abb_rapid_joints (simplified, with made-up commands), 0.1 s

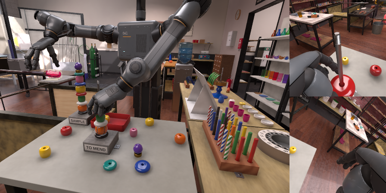R joints 49 87 -43 111 -109 63 -138, 552 -250 308, 0 0 -100, 100 0 0, 96, tips 17 -13 122, 29 106 123, 6 107 125, -18 107 121. L joints 99 59 -134 103 64 7 79, 588 109 163, -22 -45 -87, -94 35 6, 41, tips 17 -7 124, 27 -86 125, 6 -44 74, -13 -40 66. Torso joints 789. Camera 1006 491 401, -86 -40 -31, -43 90 3
T_ROB_R: MoveAbsJ [49.4,87.2,-42.6,111.3,-108.7,63.3,-138.2], v10, fine, tool0;
T_ROB_R: g_MoveTo 96.0;
T_ROB_R: Set_thumb [16.8,-12.7,121.9];
T_ROB_R: Set_index [29.1,106.0,123.5];
T_ROB_R: Set_middle [5.6,107.0,124.6];
T_ROB_R: Set_ring [-18.0,106.8,121.1];
T_ROB_L: MoveAbsJ [98.8,59.1,-133.6,103.5,64.5,6.8,78.9], v10, fine, tool0;
T_ROB_L: g_MoveTo 41.3;
T_ROB_L: Set_thumb [17.2,-6.8,123.5];
T_ROB_L: Set_index [27.1,-85.5,125.1];
T_ROB_L: Set_middle [5.6,-43.8,74.4];
T_ROB_L: Set_ring [-13.1,-40.3,66.3];
Set_torso [789.5];

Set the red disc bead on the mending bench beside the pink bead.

T_ROB_L: MoveAbsJ [98.8,59.0,-133.5,103.4,64.5,6.7,79.0], v10, fine, tool0;
T_ROB_L: g_MoveTo 39.3;
T_ROB_L: Set_thumb [17.1,-8.8,123.5];
T_ROB_L: Set_index [27.1,-82.5,125.1];
T_ROB_L: Set_middle [5.6,-43.9,74.5];
T_ROB_L: Set_ring [-13.4,-40.9,65.7];
